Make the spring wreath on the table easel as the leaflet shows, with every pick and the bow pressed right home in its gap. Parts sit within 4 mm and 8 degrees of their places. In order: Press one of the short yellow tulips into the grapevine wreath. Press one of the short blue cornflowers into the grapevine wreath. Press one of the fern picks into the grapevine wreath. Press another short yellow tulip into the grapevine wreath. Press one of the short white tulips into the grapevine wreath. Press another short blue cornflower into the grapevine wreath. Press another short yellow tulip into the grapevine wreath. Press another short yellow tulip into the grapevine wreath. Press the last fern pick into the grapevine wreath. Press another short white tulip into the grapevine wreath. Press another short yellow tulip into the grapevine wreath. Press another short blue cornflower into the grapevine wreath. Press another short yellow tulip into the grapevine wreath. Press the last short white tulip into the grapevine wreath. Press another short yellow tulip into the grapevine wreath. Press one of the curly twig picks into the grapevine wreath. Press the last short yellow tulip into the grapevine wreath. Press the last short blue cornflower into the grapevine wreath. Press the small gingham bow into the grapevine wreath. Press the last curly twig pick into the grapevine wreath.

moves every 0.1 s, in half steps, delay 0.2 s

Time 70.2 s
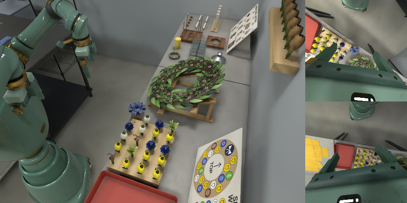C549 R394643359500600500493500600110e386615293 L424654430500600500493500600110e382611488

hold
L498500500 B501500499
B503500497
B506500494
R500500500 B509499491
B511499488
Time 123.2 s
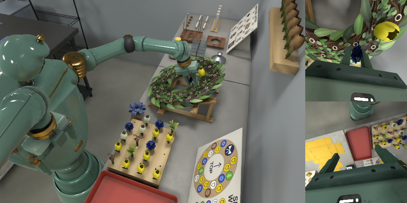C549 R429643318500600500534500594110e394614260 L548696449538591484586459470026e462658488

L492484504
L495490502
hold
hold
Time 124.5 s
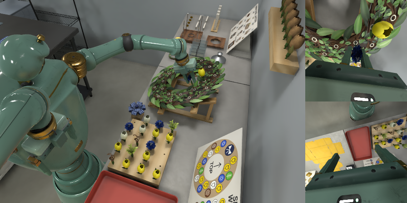C549 R429643318500600500534500594110e394614260 L546694450541590485585457470026e460657490

L503510497
L503510497
L504510500
L503508499
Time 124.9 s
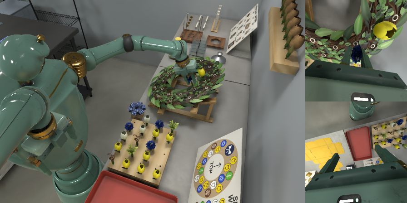C549 R429643318500600500534500594110e394614260 L547696450541590485585457470026e461658489

L503508499
hold
hold
hold
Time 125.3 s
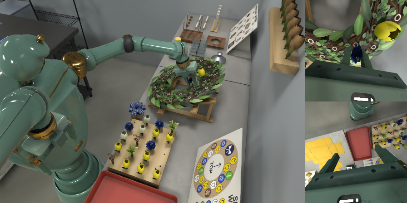C549 R429643318500600500534500594110e394614260 L548698449540590486585457470026e461659489

L500502500
L503504499
L503504499
hold
hold
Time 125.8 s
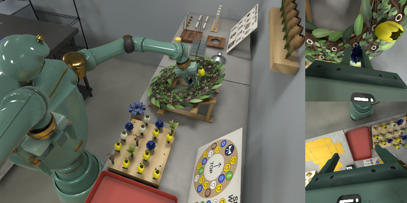C549 R429643318500600500534500594110e394614260 L549699449541590485585457471026e462659488

hold
L500502500
L500506500
L500506500
hold
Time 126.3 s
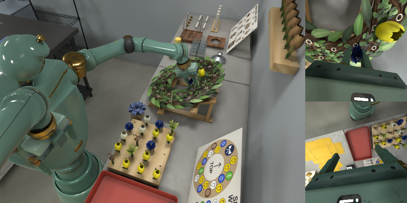C549 R429643318500600500534500594110e394614260 L549699449541590486585457470026e462659488

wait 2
L500502500
L500504500
L500504500
hold
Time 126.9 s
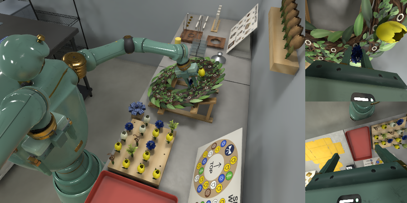C549 R429643318500600500534500594110e394614260 L549700449541590485585457471026e462660488

hold
hold
L500502500
L500504500
L500504500
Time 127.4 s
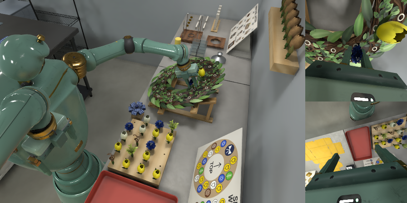C549 R429643318500600500534500594110e394614260 L549701449541590485585457471026e462660488

hold
hold
hold
L500504500
L500506500
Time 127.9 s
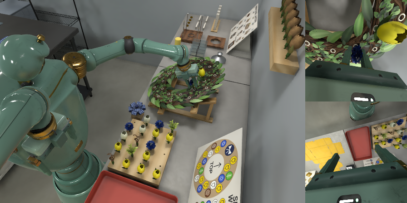C549 R429643318500600500534500594110e394614260 L550701449541590485585457471026e462660488

L500504500
L500500500500500500504
L497502501502500501504
L496498500500500500504
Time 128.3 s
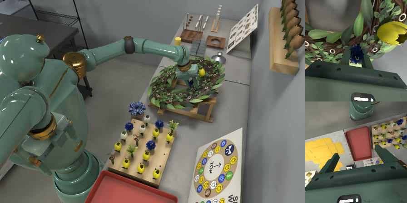C549 R429643318500600500534500594110e394614260 L550702449541590485585456471029e462660488

L497498501500500500504
L496500500499500502504
L497496501500500500504
L496500500502500501504
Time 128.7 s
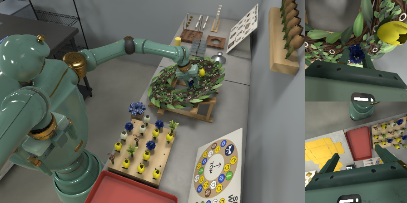C549 R429643318500600500534500594110e394614260 L550702449541590486585457470034e462661488

L498498499500500500504
L497502501
L497502501500500500504
L497504501
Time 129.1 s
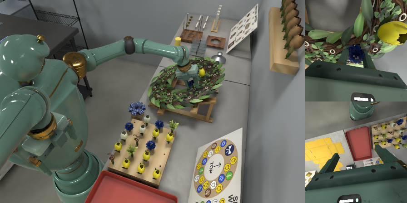C549 R429643318500600500534500594110e394614260 L550702449541590486585456471038e462660487

L497504501
hold
hold
R497498501 L496500500501502503504
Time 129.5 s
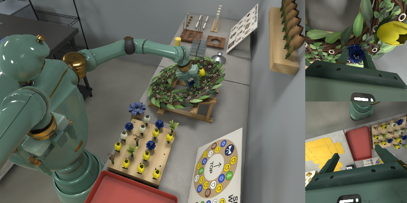C549 R429643318500600500534500594110e394614260 L551702449542590486585456471039e462661487

L496500500
hold
L493500502499500502500
L496500500
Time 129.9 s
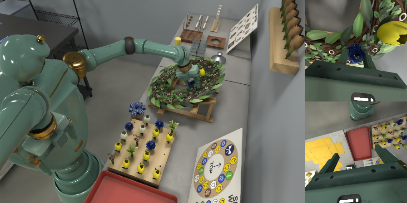C549 R429643318500600500534500594110e394614260 L551703449542590486585456470039e462661487

L496504500
hold
hold
hold
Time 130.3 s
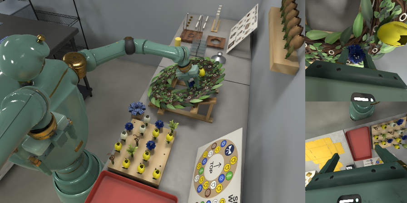C549 R429643318500600500534500594110e394614260 L551703449542590485585456470039e462661487

L496504500
L498506499
hold
hold
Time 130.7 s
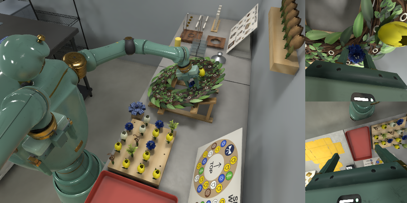C549 R429643318500600500534500594110e394614260 L551703449542590485585456470039e462661487

L496502500501500503504
hold
L496498500499500502500
hold
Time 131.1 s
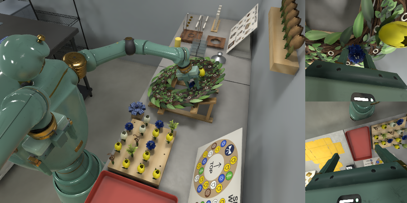C549 R429643318500600500534500594110e394614260 L551704448541590486585456470039e463661487

hold
L497498501500500500500
hold
hold
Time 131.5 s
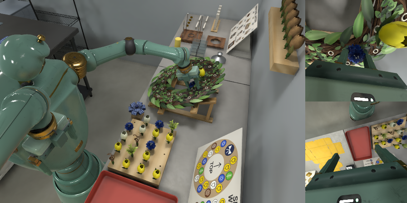C549 R429643318500600500534500594110e394614260 L551704448541590486585456470040e463661487

L498498499500500500504
hold
L497498501500500500514
L497498501500500500505
hold
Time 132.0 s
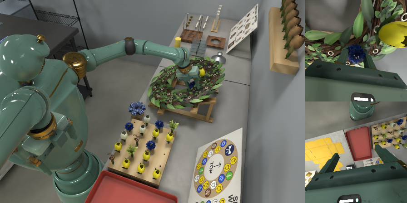C549 R429643318500600500534500594110e394614260 L551704448542590486585456470040e463661487

hold
L500502500499500502503
hold
hold
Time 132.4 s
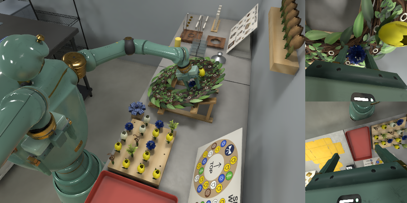C549 R429643318500600500534500594110e394614260 L551703449542590486585455471048e462661487

hold
L497496501500500500506
hold
L500498500
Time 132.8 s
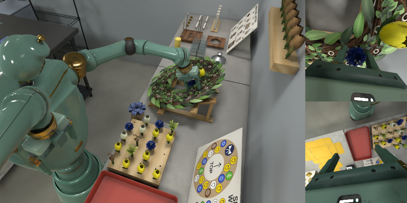C549 R429643318500600500534500594110e394614260 L551704448541590486585456471052e463661487

hold
hold
hold
L500500500500500500505
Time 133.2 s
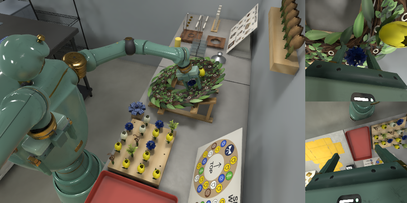C549 R429643318500600500534500594110e394614260 L551704448541590486585456470058e463661487

hold
L500500500500500500497
L497498501
hold
hold
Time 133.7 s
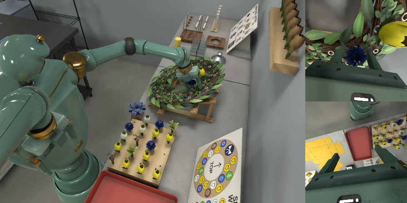C549 R429643318500600500534500594110e394614260 L551704448541590486585456470061e463661487

hold
L496492500
L490484503
L485472505
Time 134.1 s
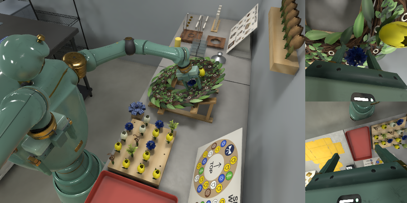C549 R429643318500600500534500594110e394614260 L551704448541590486585456470060e463661487

L483462506
L479450509
L475438510
L467426509499500502500
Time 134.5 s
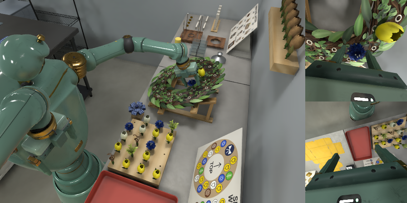C549 R429643318500600500534500594110e394614260 L548698450541590486585456470060e461659489

L458420504500500504500
L453428478502500505500
L451442448504500508500
L454462423504502512500
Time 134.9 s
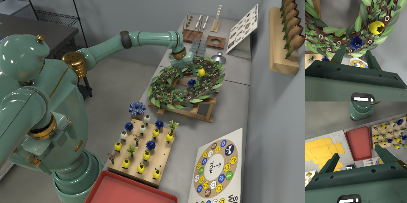C549 R429643318500600500534500594110e394614260 L541683451540590486586457471060e458655492

L460480413503502514517
L464494408505500517500
L464500408506500517500
L463504405506500519500
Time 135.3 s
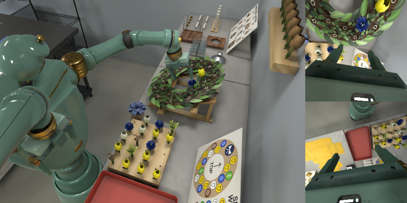C549 R429643318500600500534500594110e394614260 L532676435533594488588465469077e462652488

L462508403506500519500
L466516408506500519500
L471528417508500520500
L478556439506500519500
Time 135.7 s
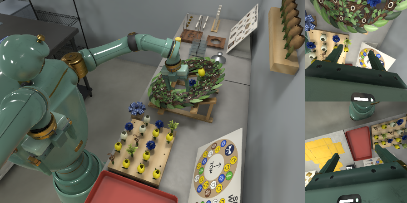C549 R429643318500600500534500594110e394614260 L524677416521598493592478468077e471648476

L485580460506500517500
L491594484505500515500
L496594494504500512500
L498596499502500511500
